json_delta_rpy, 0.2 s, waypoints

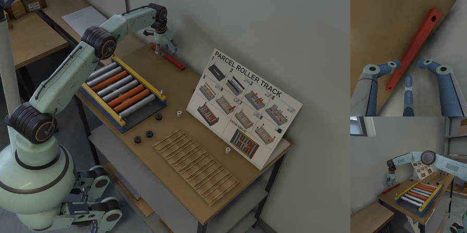R 637 335 49, 24 8 -97, 93 27 25, 40, tips 0 -28 147, 24 14 146, -24 14 147. Base. Camera 83 -930 1108, 28 60 -75, 90 -43 0

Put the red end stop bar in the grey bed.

{"arm": {"position": {"x": 2.0, "y": 0.7, "z": -9.0}, "thumb": {"thumb_x": 0.0, "thumb_y": 0.4, "thumb_z": 0.5}, "index": {"index_x": 0.3, "index_y": 0.2, "index_z": 0.1}, "middle": {"middle_x": -0.5, "middle_y": 0.0, "middle_z": -0.2}}}
